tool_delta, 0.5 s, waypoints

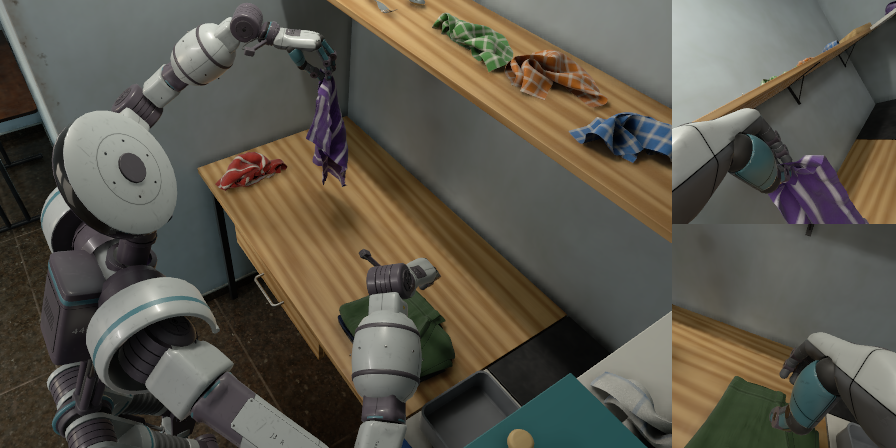R 219 1149 906, -4 96 29, 85 -12 51, 52, tips 21 22 153, 30 94 155, 6 95 154. L -17 822 1410, 50 87 -2, -87 50 5, 0, tips 21 -51 152, 30 -70 154, 5 -71 154. Base. Camera 2212, 2 71 70, 100 -2 0

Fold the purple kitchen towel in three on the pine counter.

R599513512503533502501t500500500i500500500m500500500 L501507511500500500500t504476490i499518493m501508496 B500500500
